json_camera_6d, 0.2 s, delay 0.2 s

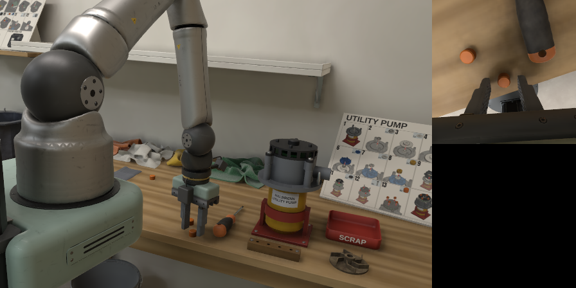R -56 203 895, -7 97 25, 79 21 -58, 38. Base. Camera 448, 7 -97 -25
{"arm": {"position": [-0.056, 0.203, 0.895], "rotation": [0.607, -0.153, 0.780, 0.791, 0.206, -0.576], "gripper": 0.038}, "base": [0.000, 0.000, 0.000]}

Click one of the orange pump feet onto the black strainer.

{"arm": {"position": [-0.056, 0.211, 0.897], "rotation": [0.607, -0.154, 0.779, 0.791, 0.206, -0.576], "gripper": 0.038}, "base": [0.000, 0.000, 0.000]}
